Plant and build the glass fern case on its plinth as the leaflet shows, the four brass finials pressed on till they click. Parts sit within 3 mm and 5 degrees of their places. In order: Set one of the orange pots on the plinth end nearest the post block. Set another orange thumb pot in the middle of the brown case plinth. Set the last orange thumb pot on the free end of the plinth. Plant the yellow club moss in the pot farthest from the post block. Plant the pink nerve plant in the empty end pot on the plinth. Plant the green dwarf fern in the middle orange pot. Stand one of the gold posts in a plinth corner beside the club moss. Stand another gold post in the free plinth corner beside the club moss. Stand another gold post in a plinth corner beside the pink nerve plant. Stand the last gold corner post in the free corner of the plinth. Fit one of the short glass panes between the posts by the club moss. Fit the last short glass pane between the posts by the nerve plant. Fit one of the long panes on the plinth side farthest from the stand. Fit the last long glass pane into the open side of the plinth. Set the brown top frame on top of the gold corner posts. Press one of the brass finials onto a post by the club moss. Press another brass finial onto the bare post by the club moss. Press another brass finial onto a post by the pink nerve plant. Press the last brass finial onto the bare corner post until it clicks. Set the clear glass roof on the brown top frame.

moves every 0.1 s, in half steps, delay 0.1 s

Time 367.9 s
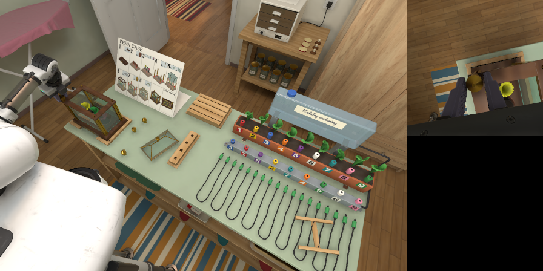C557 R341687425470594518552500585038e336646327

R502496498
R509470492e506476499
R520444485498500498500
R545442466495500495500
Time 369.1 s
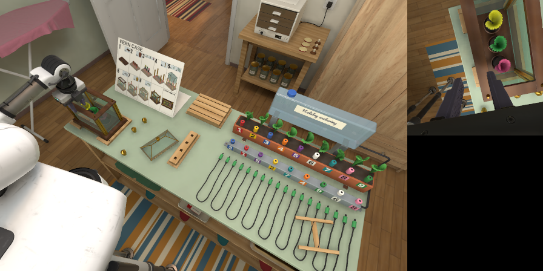C557 R375679399484598509553500585038e335638318

R583542438492500489500e499498494
R572562446492500489500e492524501
R563576453494500489500e491534506
R558584458494500491500e491536509
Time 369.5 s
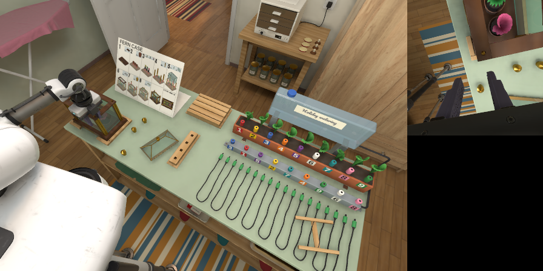C557 R392689386491600504552501585038e335640318

R556586459495500493500e494536513
R554586459495500493500e497540517
R552584461497500492500e497540517
R544570469497500494500
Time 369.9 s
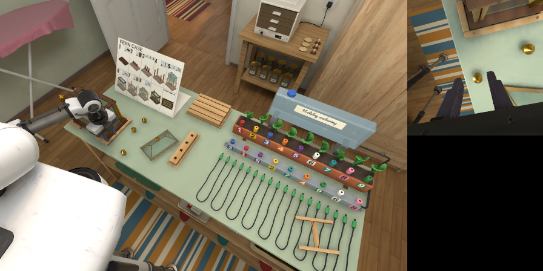C557 R403708378497600501553501585038e334648322

R533552476497500496500
R518528487
R505510495500500498500
R500500498
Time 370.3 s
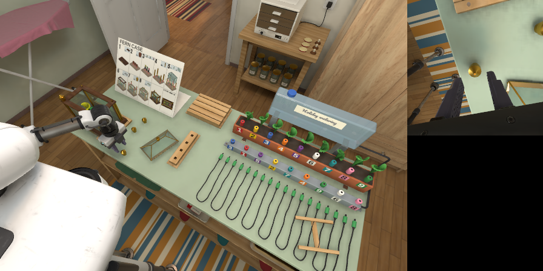C557 R409717373499600500552501585038e334652324

hold
R500502500
R500514500
R500526500
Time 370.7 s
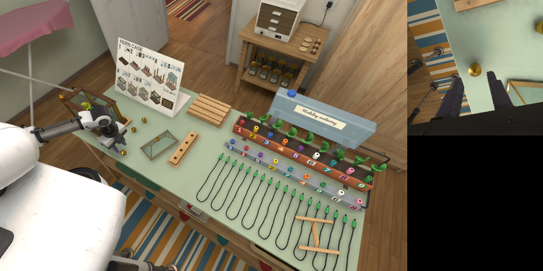C557 R409717373500600500553500585038e334653324

R500538500
R500544500
R500540500
R500530500
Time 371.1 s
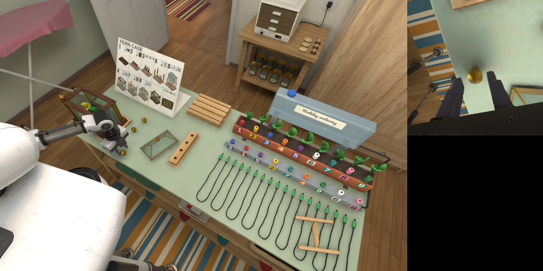C557 R409726373500600500553500585038e333658325

R500516500
hold
hold
R500500500
R500500500500500500462
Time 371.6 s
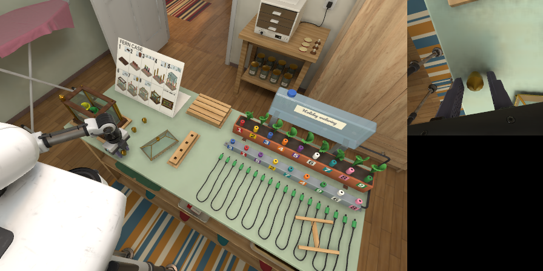C557 R409729373500600500553500585038e333659325

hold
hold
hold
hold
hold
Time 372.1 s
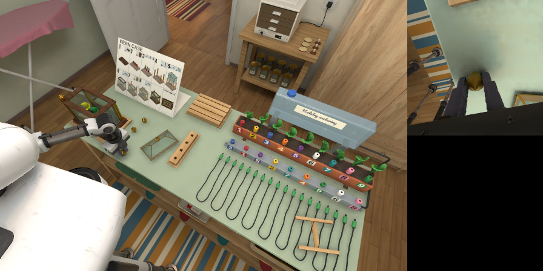C557 R409729373500600500553500585024e333659325

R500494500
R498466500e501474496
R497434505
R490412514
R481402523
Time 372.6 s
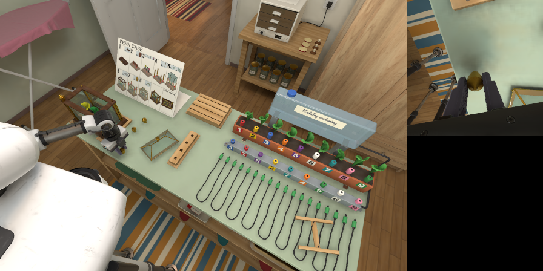C557 R409719374500600500553500585025e334652324

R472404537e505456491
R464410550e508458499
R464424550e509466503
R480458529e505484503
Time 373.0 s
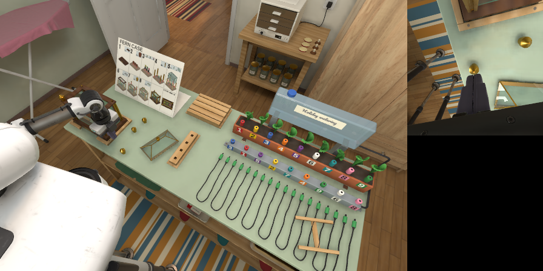C557 R402699382500600500553500585000e335644323

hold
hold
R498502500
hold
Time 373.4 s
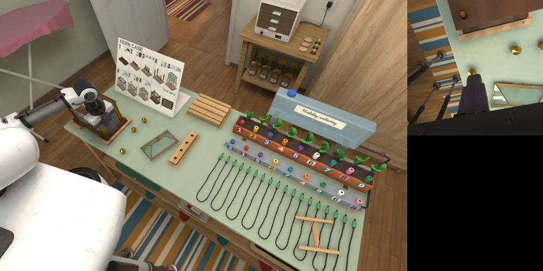C557 R401696385500600500553501585000e335644323

hold
hold
R505514493500510500538
R510528486500520500500
R513538482500528500500
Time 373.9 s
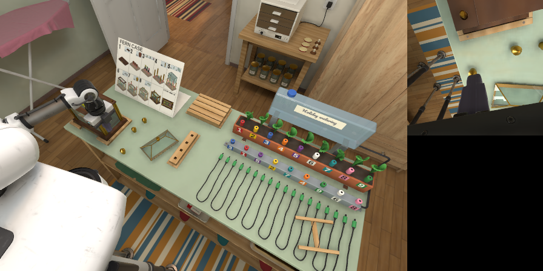C557 R402699383500600500558501581000e335646323

R515544481500532500500
R517546479500532500500e496524503
R515546479500532500500e496524501
R515546479500534500500e496524501
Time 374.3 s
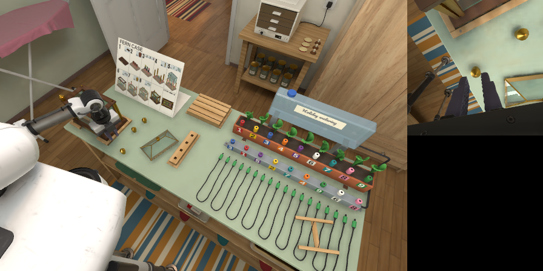C557 R405707380499600500574501567035e334652324

R515544479500532500500
R513536482500526500500
R510526486500520500500
R505514493
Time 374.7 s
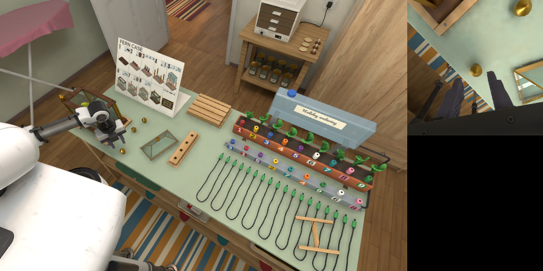C557 R408716375499600500587501549038e333656324

R502504498500504500500
hold
hold
hold
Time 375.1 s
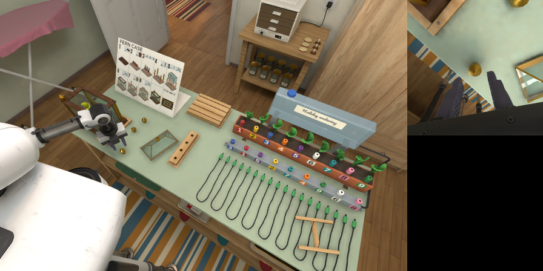C557 R408717375499600500588501547038e333657324

hold
R498500502
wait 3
R500514500
R500530500
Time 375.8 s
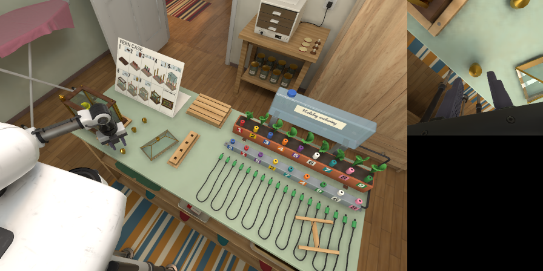C557 R408717375499600500588501547038e333657324

R500540500
R500544500
R500540498
R500530500
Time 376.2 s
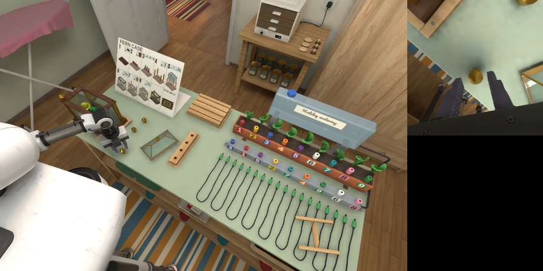C557 R408727375499600500588501547038e333662324

R502516500
hold
hold
hold
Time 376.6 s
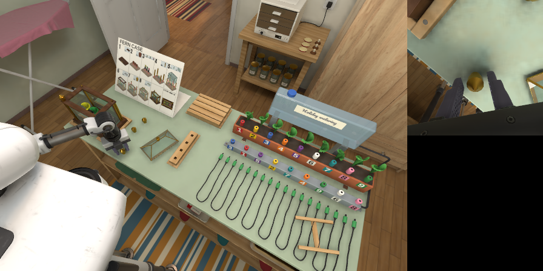C557 R408729375499600500588501547038e333663325

R500500500500500500462
Re500494500
hold
hold
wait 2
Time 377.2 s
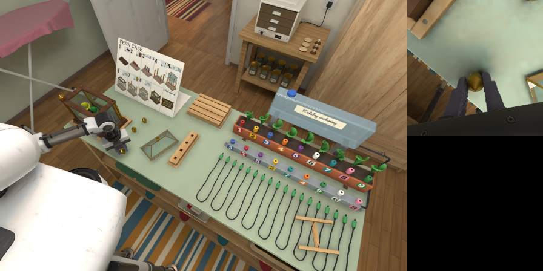C557 R408729375499600500588501547024e333663325

R498482500
R496452503
R493422509500498500500
R485406521500494500500e504452497
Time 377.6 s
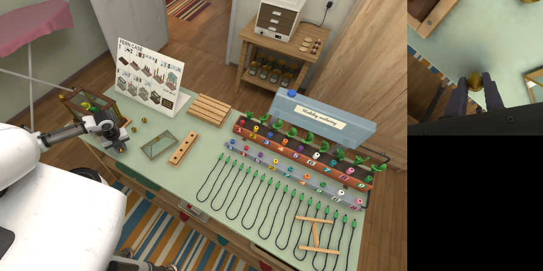C557 R407722376499600500588501547024e333659324

R477402532500492500500e503448495
R469406544500492500500e506452499
R466410550500490500500e509460505
R464412552500490500500e511460508
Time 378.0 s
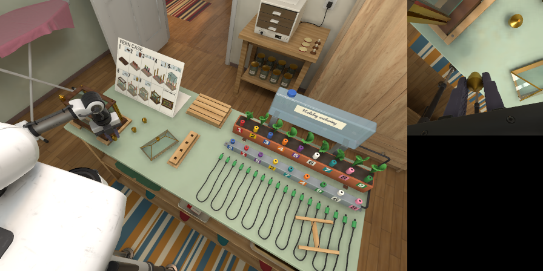C557 R401699385500600500585501553024e334648324

R462414553500490500500e512462510
R460416555500488500500e514460514
R456428564500486500500e518466521
R447450573500484500500e518476525
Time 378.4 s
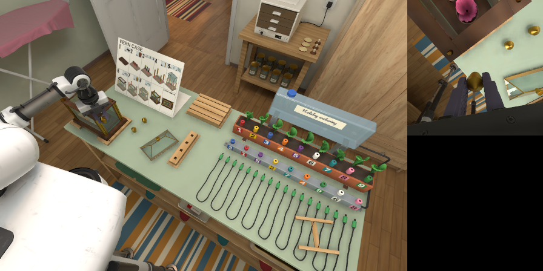C557 R392682397500600499580500561024e338641327

R440472583500484502500e517488532
R437492587500482502500e518498538
R435502589502482502500e519504542
R435508589502482502500e521508543
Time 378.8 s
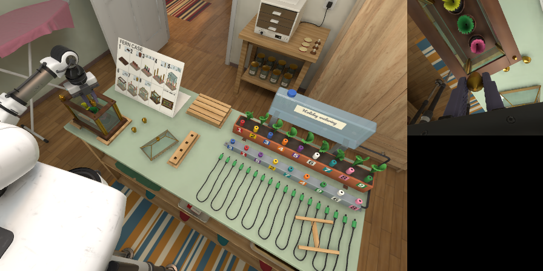C557 R381678412500600499572501569024e342639335

R435508589502482502500e529502552
R435508589500482502500e535502555
R435508589502482502500e540504562
R435508589502482502500e547510565
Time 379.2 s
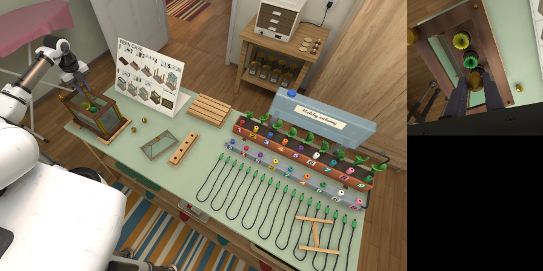C557 R367679431500600499563501578024e349640347

R442510580502482502500e551510565
R454510564500486502500e552508556
R468508542500492502500
R485504519500496502500
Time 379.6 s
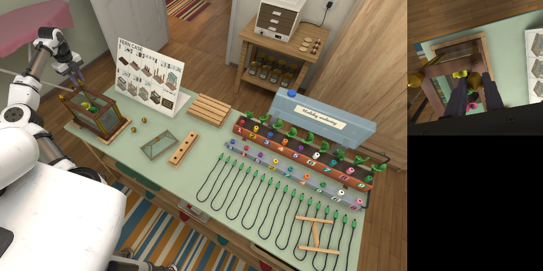C557 R356681446500600499553501585024e359642359

hold
hold
hold
R500504502
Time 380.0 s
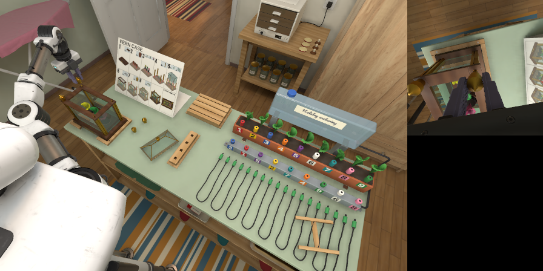C557 R355681448499600499552501585024e360642360

R502508502
R502516500
R500520500
R498522500
